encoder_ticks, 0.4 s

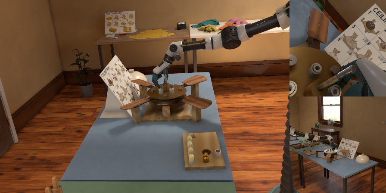R joints 35 58 32 60 -53 -27, 383 -766 903, -2 2 -100, 91 -42 -2, 18, tips 15 31 124, 24 64 125, 7 64 125, -10 43 56, -22 42 51. Torso joints 400. Base. Camera 1442 530 1524, -54 -75 -38, -79 61 -9
2445,2708,2411,2734,1445,1741,18,15,31,124,24,64,125,7,64,125,-10,43,56,-22,42,51,400,0,0,2048

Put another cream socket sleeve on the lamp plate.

2495,2696,2349,2716,1455,1697,3,16,40,122,22,58,123,6,59,123,-11,42,56,-22,42,51,400,0,0,2048
